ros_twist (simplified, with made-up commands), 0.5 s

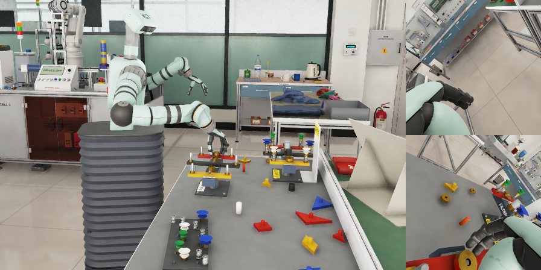R 374 -432 914, 0 0 -100, 91 41 0, 37, tips 13 15 104, 20 65 105, 5 65 105. L 400 411 1039, 0 0 -100, -98 17 0, 81, tips 13 10 103, 18 -89 104, 3 -90 105. Base. Camera 79 -2085 1382, 14 96 -23, 99 -14 1

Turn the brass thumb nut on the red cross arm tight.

right_twist: {linear: {x: 0.000, y: 0.000, z: 0.000}, angular: {x: 0.00, y: 0.00, z: 0.00}}
right_gripper: {position: 0.026}
right_thumb: {thumb_x: -0.002, thumb_y: 0.007, thumb_z: 0.000}
right_index: {index_x: 0.000, index_y: -0.013, index_z: 0.000}
right_middle: {middle_x: 0.000, middle_y: -0.014, middle_z: 0.000}
left_twist: {linear: {x: 0.000, y: 0.000, z: 0.000}, angular: {x: 0.00, y: 0.00, z: 0.00}}
left_gripper: {position: 0.081}
left_thumb: {thumb_x: 0.000, thumb_y: 0.000, thumb_z: 0.000}
left_index: {index_x: 0.000, index_y: 0.000, index_z: 0.000}
left_middle: {middle_x: 0.000, middle_y: 0.000, middle_z: 0.000}
cmd_vel: {linear: {x: 0.000, y: 0.000}, angular: {z: 0.000}}
